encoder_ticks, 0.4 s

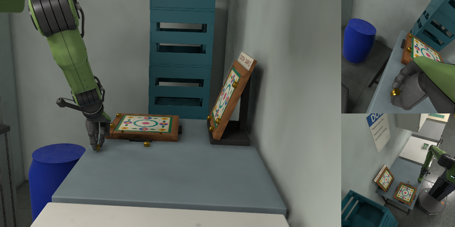R joints -61 36 109 -10 30, 123 -302 865, -1 1 -100, 99 14 -1, 14, tips 15 32 124, 24 60 126, 6 61 125, -10 40 61. Torso joints 895. Base. Camera -822 -852 1283, 92 29 -27, 31 -95 3
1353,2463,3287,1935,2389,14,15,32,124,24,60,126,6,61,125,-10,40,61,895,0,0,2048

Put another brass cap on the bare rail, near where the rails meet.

1333,2540,3387,1803,2469,0,16,42,121,23,54,124,6,58,123,-10,41,57,894,0,0,2048
